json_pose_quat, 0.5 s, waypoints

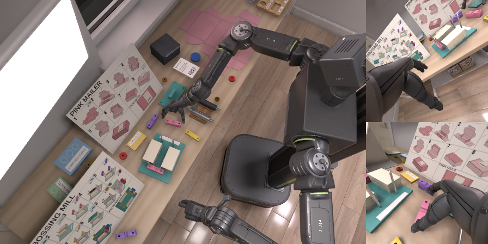R 576 41 61, 0 52 -85, 100 -2 -1, 81, tips 13 -10 103, 20 89 104, 5 90 105, -8 34 56, -18 33 50. L 398 415 132, 0 0 -100, -99 15 0, 81, tips 13 10 103, 20 -88 104, 6 -89 105, -9 -34 56, -18 -33 50. Base. Camera 443 502 1178, 7 -38 -92, -97 -24 2
{"right": {"position": [0.576, 0.041, 0.061], "rotation": [0.194, -0.689, -0.671, -0.192], "gripper": 0.081, "thumb": [0.013, -0.010, 0.103], "index": [0.020, 0.089, 0.104], "middle": [0.005, 0.090, 0.105], "ring": [-0.008, 0.034, 0.056], "little": [-0.018, 0.033, 0.050]}, "left": {"position": [0.398, 0.415, 0.132], "rotation": [0.001, 0.654, -0.757, 0.001], "gripper": 0.081, "thumb": [0.013, 0.010, 0.103], "index": [0.020, -0.088, 0.104], "middle": [0.006, -0.089, 0.105], "ring": [-0.009, -0.034, 0.056], "little": [-0.018, -0.033, 0.050]}, "base": [0.000, 0.000, 0.000]}

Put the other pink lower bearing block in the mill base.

{"right": {"position": [0.575, 0.039, 0.019], "rotation": [0.192, -0.683, -0.678, -0.192], "gripper": 0.080, "little": [-0.018, 0.033, 0.049]}, "left": {"middle": [0.006, -0.088, 0.105], "little": [-0.018, -0.033, 0.049]}, "base": [0.000, 0.000, -0.001]}
